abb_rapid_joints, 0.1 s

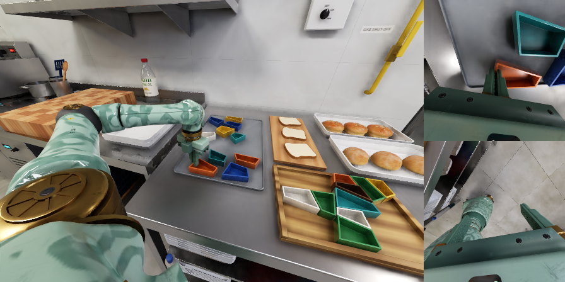R joints 170 72 -129 128 -104 125 -172, 348 -329 1087, 0 0 -100, -1 -100 0, 110. L joints 97 90 -89 116 122 -106 -103, 391 454 902, -1 0 -100, 31 -95 0, 3. Torso joints 250. Base. Head 50 34. Camera 160 68 1303, 53 64 -56, 77 -64 0
T_ROB_R: MoveAbsJ [169.7,72.3,-129.5,127.7,-103.7,125.1,-172.2], vmax, fine, tool0;
T_ROB_R: g_MoveTo 110.0;
T_ROB_L: MoveAbsJ [96.9,90.1,-88.7,115.9,122.2,-105.6,-102.6], vmax, fine, tool0;
T_ROB_L: g_MoveTo 3.3;
Set_torso [250.4];
Set_base [0.0,0.0,0.0];
Set_head [50.3,33.9];

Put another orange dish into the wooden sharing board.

T_ROB_L: MoveAbsJ [98.0,90.1,-87.1,116.1,125.0,-108.9,-100.8], vmax, fine, tool0;
T_ROB_L: g_MoveTo 0.2;
